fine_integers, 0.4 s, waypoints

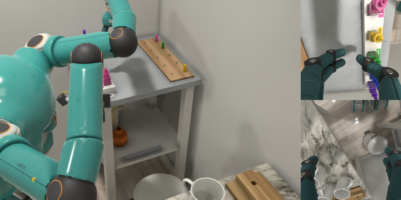R 331 -184 191, 0 0 -100, 0 100 0, 126, tips 0 -75 146, 12 74 147, -12 74 147. L 333 407 137, 0 -1 -100, -96 -28 1, 20, tips 0 19 146, 12 -18 147, -12 -18 147. Base. Camera 467 -889 847, 1 80 -60, 100 0 2
33129,-18403,19117,-17,31387,28,12610,0,-7490,14558,1152,7364,14674,-1151,7364,14674,33315,40743,13714,25023,-18823,44,2011,0,1918,14563,1152,-1769,14666,-1152,-1839,14674,0,0,0

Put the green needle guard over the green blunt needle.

33135,-18449,19070,-19,31395,19,12610,0,-7487,14559,1152,7360,14675,-1151,7360,14675,43041,51181,10516,21106,-23221,71,2019,0,1877,14562,1152,-1728,14710,-1152,-1829,14679,-7,-10,-1
